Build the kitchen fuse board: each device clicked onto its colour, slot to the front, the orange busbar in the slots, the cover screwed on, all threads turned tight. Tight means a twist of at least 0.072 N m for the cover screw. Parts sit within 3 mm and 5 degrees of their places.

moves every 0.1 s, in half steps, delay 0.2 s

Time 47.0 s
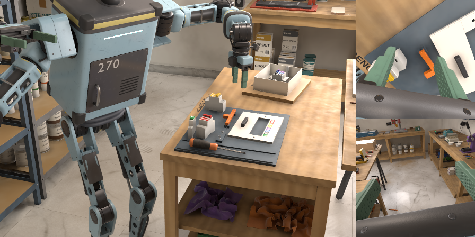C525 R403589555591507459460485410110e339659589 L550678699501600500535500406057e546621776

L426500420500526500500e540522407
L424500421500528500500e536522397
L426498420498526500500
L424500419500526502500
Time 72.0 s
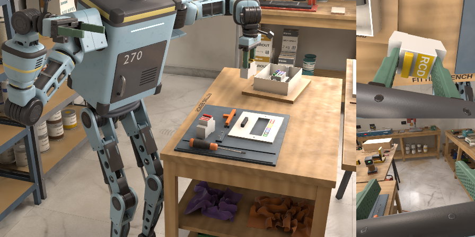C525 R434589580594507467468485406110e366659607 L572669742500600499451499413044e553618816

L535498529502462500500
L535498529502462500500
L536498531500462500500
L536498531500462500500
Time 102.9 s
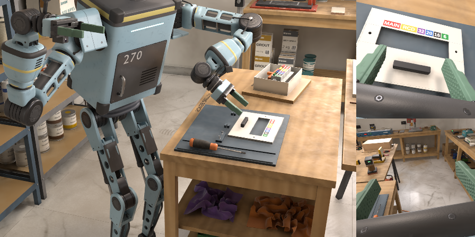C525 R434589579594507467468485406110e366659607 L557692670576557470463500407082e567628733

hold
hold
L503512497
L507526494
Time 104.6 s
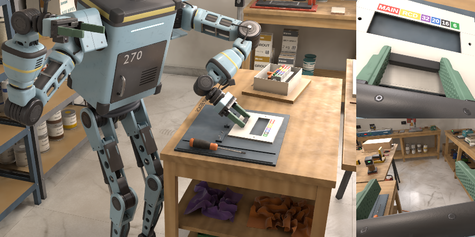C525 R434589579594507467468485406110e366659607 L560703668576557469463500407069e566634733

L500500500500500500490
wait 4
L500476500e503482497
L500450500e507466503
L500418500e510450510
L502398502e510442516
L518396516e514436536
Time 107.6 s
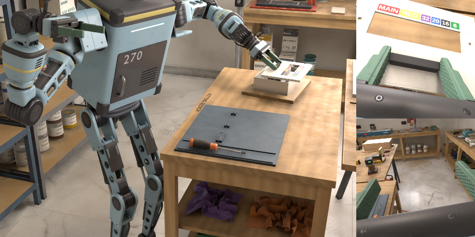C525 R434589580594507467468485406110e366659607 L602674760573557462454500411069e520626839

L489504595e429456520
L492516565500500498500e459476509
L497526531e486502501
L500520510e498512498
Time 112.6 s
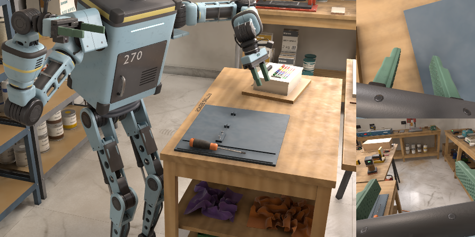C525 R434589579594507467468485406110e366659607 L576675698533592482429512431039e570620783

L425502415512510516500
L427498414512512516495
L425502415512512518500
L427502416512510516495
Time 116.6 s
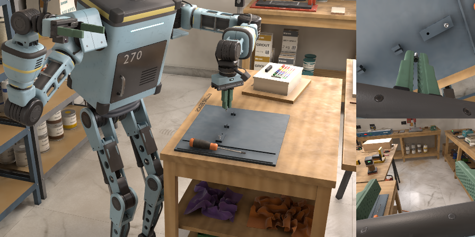C525 R434589579594507467468485406110e366659607 L541679658501600500412500452008e566622730

L558500591502510500500
L556500590502510500500
L556500590500510500500
L558500591500510500500
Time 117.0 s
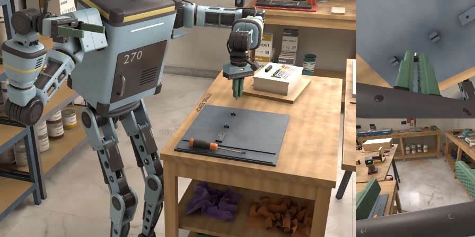C525 R434589579594507467468485406110e366659607 L553678677500600500409500459008e572621752

L558500591502510500500
L558500591502510500500
L558502591500510500500
L558500591500510500500e481492595
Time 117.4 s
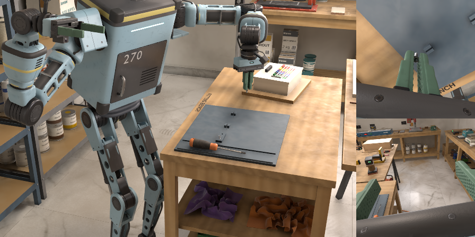C525 R434589579594507467468485406110e366659607 L567678700500600500406500467008e572621774

L558500591500508500500e477490585
L558500591502508500500
L556500590502510500500
L558500591500510500500
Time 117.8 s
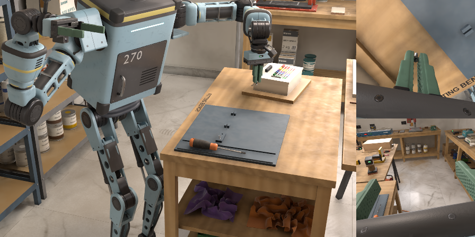C525 R434589579594507467468485406110e366660607 L577678717500600500404500472008e567620793

L558500591500510500500
L558500591500510500500
L557500589502510498500
L558500591502510498500
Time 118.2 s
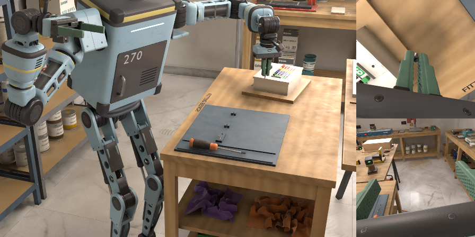C525 R434589580594507467468485406110e366659607 L589678737499600500402499480008e559620807

L558500591500510500500
L558500591500508500500
L558500591500510500500
L557500589502510500500
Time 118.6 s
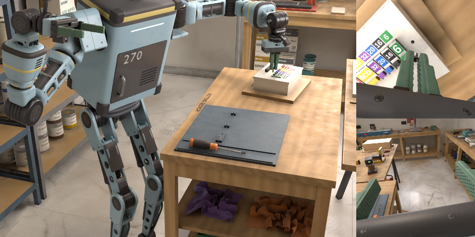C525 R434589579594507467468485406110e366659607 L601678757500600500401500487008e553619816

L557500589502510498500
L558500591500510498500
L556500592500510500500
L552504584502510500500
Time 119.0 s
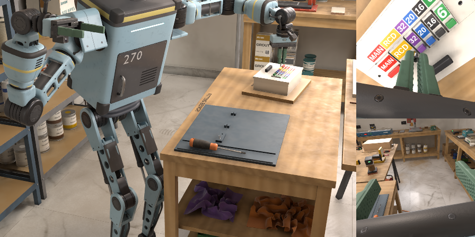C525 R434589579594507467468485406110e366659607 L614678777500600500400500494008e550618819

L548508573502508500500
L531520546
L515528521500502498500
L503520505
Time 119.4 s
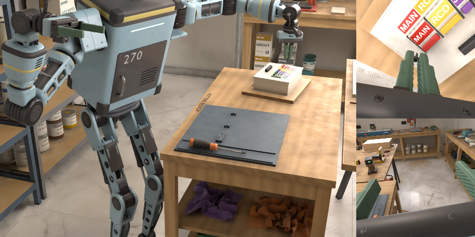C525 R434589579594507467468485406110e366659607 L623680792499600500400499499008e551619818

L500506502
hold
hold
hold
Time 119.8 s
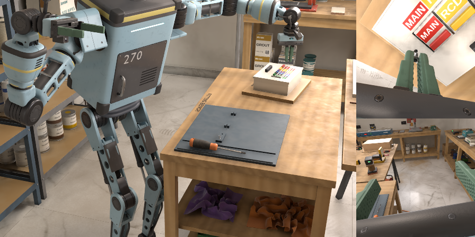C525 R434589579594507467468485406110e366659607 L624682793500600500400500500008e551619818

hold
L498504498
L498508498
L498510500
L500510502
L500510502
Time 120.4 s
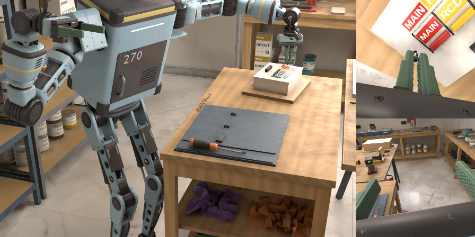C525 R434589579594507467468485406110e366659607 L623684793500600500400500500008e551619818

L500510500
L500508500
hold
hold
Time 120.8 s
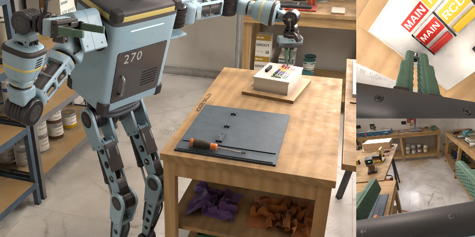C525 R434589579594507467468485406110e366659607 L623685793500600500400500500008e551619818

hold
L500506500
L500512500
L498514500
L500512500500508502500
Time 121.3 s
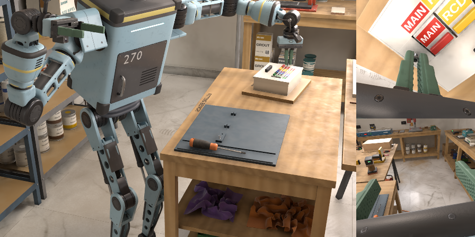C525 R434589579594507467468485406110e366659607 L623687793501600500400501500008e551620818

L500506500502546502500
L500504500502588500500
L500504500500610500500
L500504500500606500500
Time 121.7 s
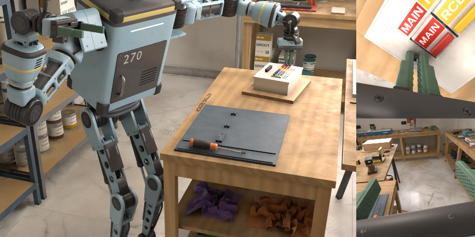C525 R434589579594507467468485406110e366659607 L623688793500600500402500522008e552620818

L500504500500568500500
L500504500500526500500
hold
hold
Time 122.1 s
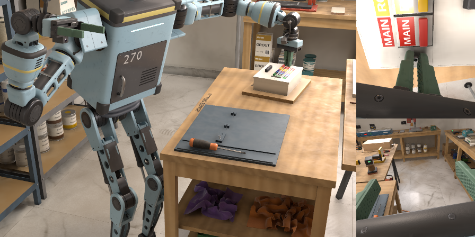C525 R434589579594507467468485406110e366659607 L623688793500600500432500573008e552620818

L500504500500500500510
L500504500500500500508
L500504500
hold
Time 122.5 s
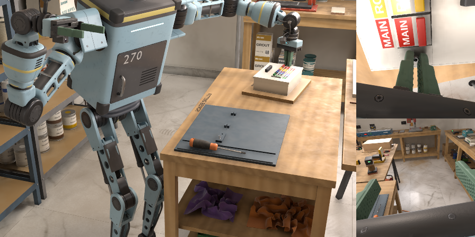C525 R434589579594507467468485406110e366659607 L623688793500600500432500574016e552620818

L500498500
L500478500
L497458495
L483450471500498500500
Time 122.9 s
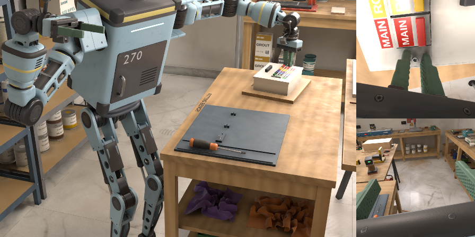C525 R434589579594507467468485406110e366659607 L623686793500600500432500574016e551620818

L467456444500496500500
L451474421500494500500
L444492408500492500500
L441500405500492502500
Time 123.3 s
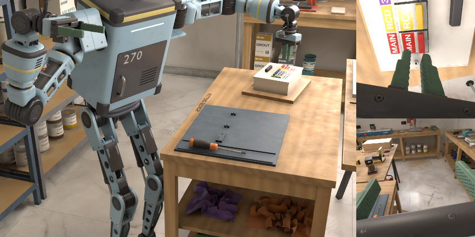C525 R434589579594507467468485406110e366659607 L617678782500600500431500572016e550618820

L441500403500494502500
L441500403500494500500
L441500405498492500500
L441502405498492500500
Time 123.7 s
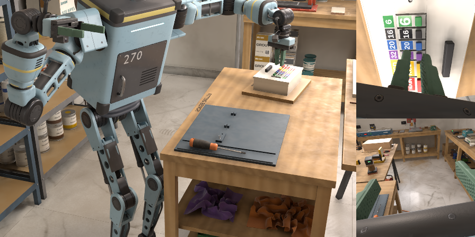C525 R434589579594507467468485406110e366659607 L605678761501600501427500568016e552619817

L441502405500492502500
L441500403500492502500e534506453
L443500404498492500500e533504449
L443498404498492500500e534506443
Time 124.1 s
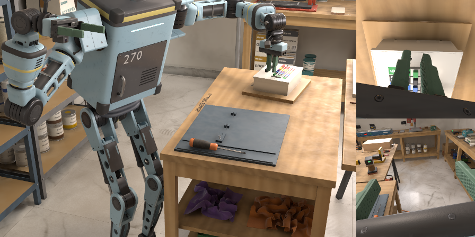C525 R434589579594507467468485406110e366659607 L592678741500600501423499564016e558621809

L441502405500494502500e537510430
L441500403500494500500
L441500405500492500503
L441500403498492500500
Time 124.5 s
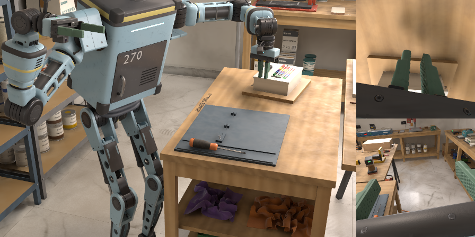C525 R434589579594507467468485406110e366659607 L578678717500600501419500559017e566623795

L441500405498492500500
L441500405500492500500
L443500404500492500500e514504400
L441500403500494500500e507502396
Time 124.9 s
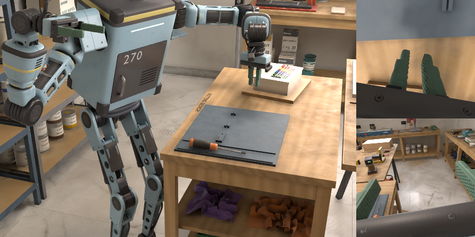C525 R434589580594507467468485406110e366659607 L566678696500600501416500554019e571626775

L444500406500494500500e501504397
L441502405500492502500e495506397
L441502405498492500500
L441496405498494500500
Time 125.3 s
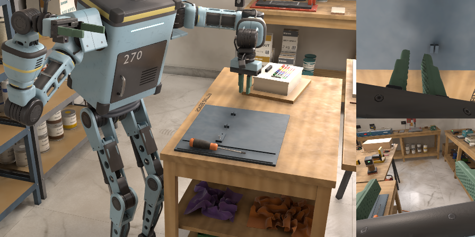C525 R434589579594507467468485406110e366660607 L555678678500600501413499550019e572627752

L441500405500494500500
L441502405500492500500
L444508406498492500500
L446526410498494500500
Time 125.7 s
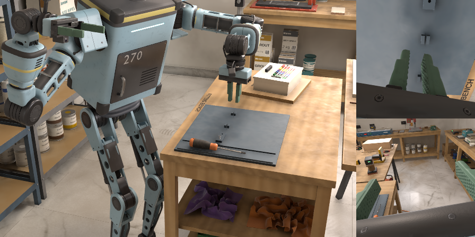C525 R434589579594507467468485406110e366659607 L543678657500600501411499545019e566627730

L451548421500494500500
L464572443
L477584462498498498500
L490572484
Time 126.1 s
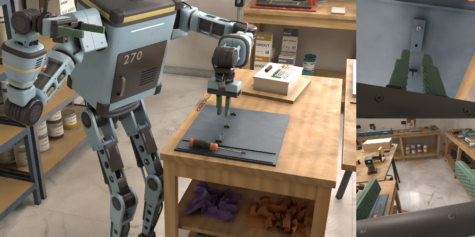C525 R434589579594507467468485406110e366659607 L532688640500600501409499541019e556632713

L499550496
L502524500
hold
hold
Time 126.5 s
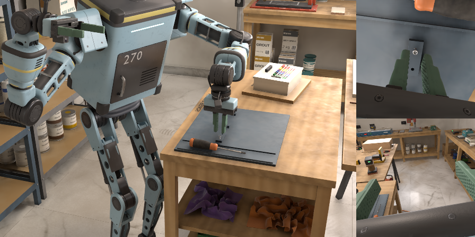C525 R434589580594507467468485406110e366659607 L531699638500600500409500541019e553638711

hold
L502510502
L502520502
L502524500
L500518500
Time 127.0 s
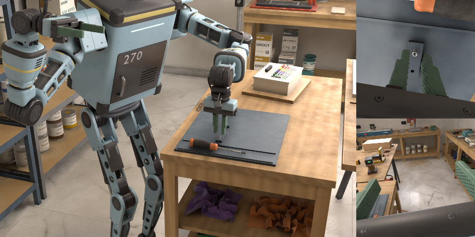C525 R434589579594507467468485406110e366659607 L531700638500600500409500541019e553639712

L500510500
hold
hold
L500500500500498502481
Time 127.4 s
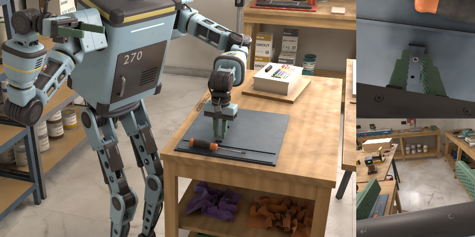C525 R434589579594507467468485406110e366659607 L532704638500600500409500541019e553640711

hold
L500500500500500500500
hold
hold
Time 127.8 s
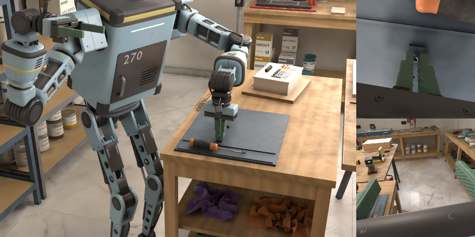C525 R434589579594507467468485406110e366659607 L532704638500600500409499540008e553640712

hold
L500476500
L500450500
L502420502
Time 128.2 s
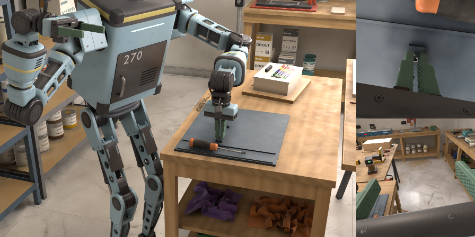C525 R434589579594507467468485406110e366659607 L532700638500600500409500541008e553639712

L507408511
L520408534500496500500
L536426559500494500500
L551456581500492502500
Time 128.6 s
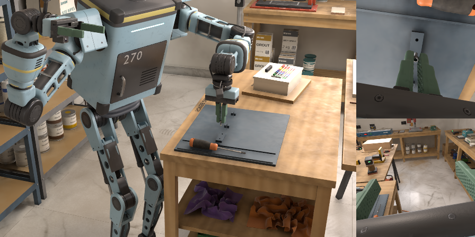C525 R434589579594507467468485406110e366659607 L533684641500600500408500540008e557630715

L558482591502490502500
L559496595502490500500
L559500595502490500500
L559500597500490500500
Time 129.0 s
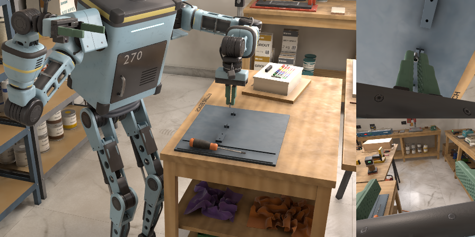C525 R434589579594507467468485406110e366660607 L546677663500600500405500533008e567628733

L561500597500490500500e522492606
L561502595500488500500e514490604
L559502595502488502500e507492603
L559502595502490502500
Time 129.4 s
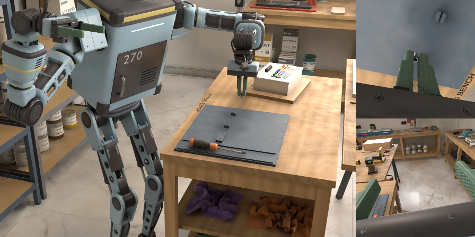C525 R434589580594507467468485406110e366659607 L558678681500600499403500526008e572627756

L561500597500490500500
L561498595500490500500
L559500595502490500500
L559500595502490500500
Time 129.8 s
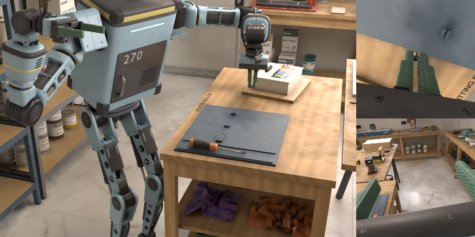C525 R434589580594507467468485406110e366659607 L570678702499600500402499518008e571625779

L561500595500490500500
L561500597500490500500
L561500595500490500500
L561500595500490500500
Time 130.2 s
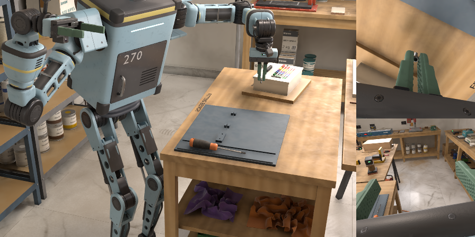C525 R434589579594507467468485406110e366659607 L583678723499600500401499511008e565623797

L561500595502490498500
L556504592502490498500
L550508583500490500500
L535518554
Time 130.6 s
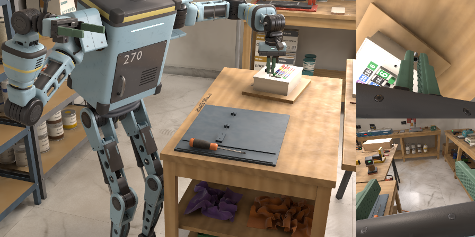C525 R434589579594507467468485406110e366659607 L597678745500600500400500502008e558621810

L516528523
L506522507
L500508502
hold
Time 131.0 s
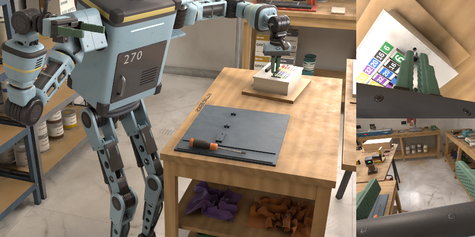C525 R434589579594507467468485406110e366659607 L600682751500600500400500501008e555621813

hold
L502504498
L502508498
L502510498
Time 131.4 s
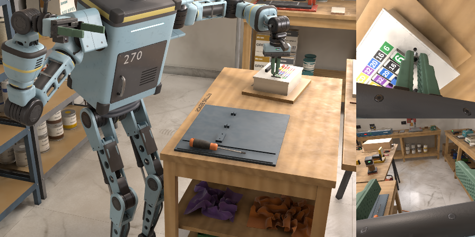C525 R434589580594507467468485406110e366659607 L600683751500600500400500501008e555621813

L500512500
L500512500
L500510500
L500506500
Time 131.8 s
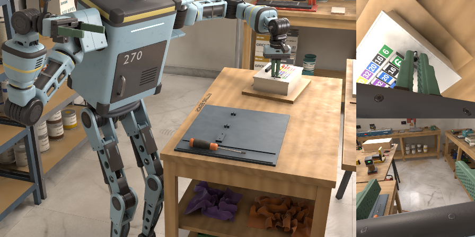C525 R434589579594507467468485406110e366659607 L600685750500600500400500501008e556621812

hold
hold
L500506500
L500512500
L500514502
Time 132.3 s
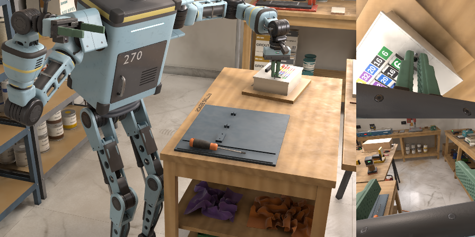C525 R434589579594507467468485406110e366659607 L600686750500600500400500501008e556622812

L500512502500506500500
L500506500502544500500
L500506500502588500500
L500506500500608500500
